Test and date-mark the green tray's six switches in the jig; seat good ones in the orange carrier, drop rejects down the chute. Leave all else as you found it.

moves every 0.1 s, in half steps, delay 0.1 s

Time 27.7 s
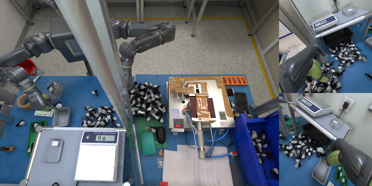C566 R383696321527596507527500404000t515538625i516555626m506544568r490541560l479540555e294675362 L468693343470596498493500600041t515492617i515415618m506456574r490460566l478461560e536668419

R505498507501506498500
R501498503
hold
hold
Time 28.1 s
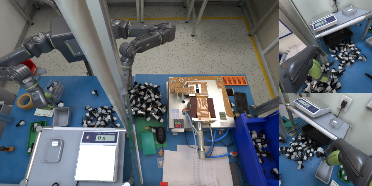C566 R385696322529596506522500402000t515538625i516555626m506544568r490541560l479540555e295675361 L468693344470596498493500600041t515492617i515415618m506456574r490460566l478461560e536668419

hold
B498507500
B493519500
B489533500
B485543500
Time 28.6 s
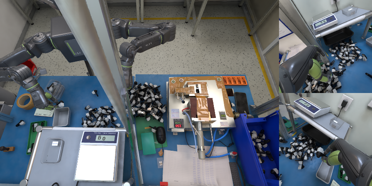C566 R387697323529595507522500402000t515538625i516555626m506544568r490541560l479540555e298675363 L469693344471596498493500600041t515492617i515415618m506456574r490460566l478461560e539668421

B483550501
B482553501
B482553500
B484547500
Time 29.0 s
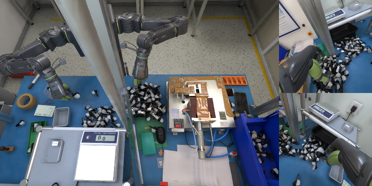C566 R409696336528596506522500403000t515538625i516555626m506544568r490541560l479540555e317674374 L491693358470595498493500600041t515492617i515415618m506456574r490460566l478461560e558668433

B487538500
B490528500
B495516500
B499507500
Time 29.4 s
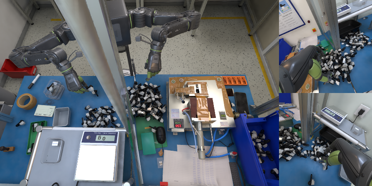C566 R424696345528596506522500402000t515538625i516555626m506544568r490541560l479540555e332675384 L507693367470595498493500600041t515492617i515415618m506456574r490460566l478461560e574668442

B500512500
B500525500
B500538500
B500547501
